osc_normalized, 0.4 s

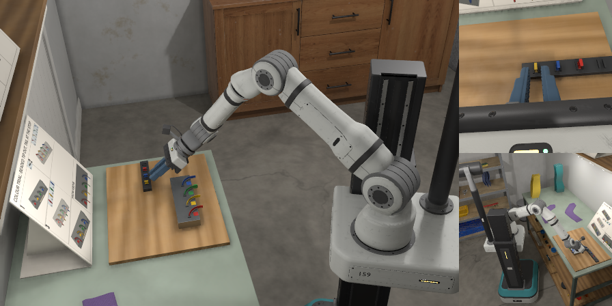R -147 -696 837, 30 -72 -63, -92 -38 0, 16. Base. Camera 1151 -165 1877, -80 -17 -57, -19 98 -4

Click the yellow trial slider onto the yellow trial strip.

[0.005, -0.024, -0.017, 0.000, 0.000, 0.000, 0.72, 0.000, 0.000, 0.000]
